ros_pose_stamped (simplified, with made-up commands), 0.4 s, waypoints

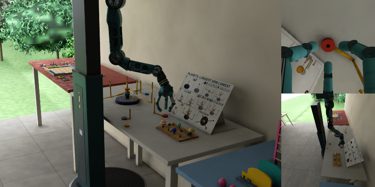R 304 -225 55, 0 1 -100, -36 93 1, 47, tips 0 -32 152, 28 16 152, -27 16 152. Base. Camera -878 -1993 769, 47 84 -28, 87 -49 0
pose: {position: {x: 0.3038, y: -0.2251, z: 0.0546}, orientation: {x: -0.184, y: 0.983, z: 0.003, w: 0.001}}
gripper: {position: 0.0470}
thumb: {thumb_x: 0.0000, thumb_y: -0.0317, thumb_z: 0.1523}
index: {index_x: 0.0279, index_y: 0.0161, index_z: 0.1525}
middle: {middle_x: -0.0273, middle_y: 0.0158, middle_z: 0.1519}
base: {forward: 0.0000, left: 0.0000, turn_left: 0.000}

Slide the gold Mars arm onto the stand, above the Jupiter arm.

pose: {position: {x: 0.3052, y: -0.2216, z: 0.0149}, orientation: {x: -0.184, y: 0.983, z: -0.001, w: -0.002}}
gripper: {position: 0.0473}
thumb: {thumb_x: 0.0000, thumb_y: -0.0319, thumb_z: 0.1523}
index: {index_x: 0.0282, index_y: 0.0161, index_z: 0.1525}
middle: {middle_x: -0.0277, middle_y: 0.0157, middle_z: 0.1520}
